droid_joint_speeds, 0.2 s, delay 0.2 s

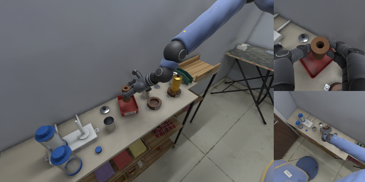R joints 102 43 -126 128 -28 -47 -139, 758 -109 145, 70 26 -67, 35 -94 0, 39, tips 0 -31 176, 15 30 178, -15 31 178. Torso joints 783. Base. Camera 332 200 620, 55 -50 -68, -68 -73 -1

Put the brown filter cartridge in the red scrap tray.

[-0.17, 0.00, -0.03, -0.08, 0.23, -0.06, -0.23, 0.84, 0.000, 0.000, 0.000, 0.000, 0.000, 0.000, 0.000, 0.000, 0.000, 0.001, 0.000, 0.000, 0.00]
